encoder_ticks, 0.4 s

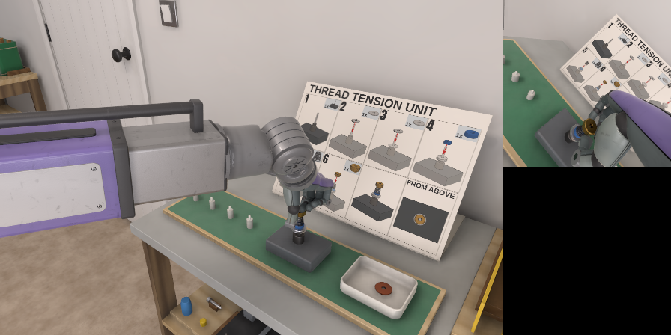R joints 19 85 98 26 -58 -48, 692 -138 99, -1 -1 -100, 94 34 -1, 14, tips 17 25 104, 17 71 105, 6 36 86, -9 32 77, -18 32 67. Torso joints 651. Base. Camera 239 -523 531, 58 66 -48, 74 -67 -3
2265,3016,98,2340,1389,1504,14,17,25,104,17,71,105,6,36,86,-9,32,77,-18,32,67,651,0,0,2048

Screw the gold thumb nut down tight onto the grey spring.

2290,3025,207,2458,988,892,14,17,24,104,17,71,105,6,36,86,-9,32,77,-18,32,69,651,0,0,2048
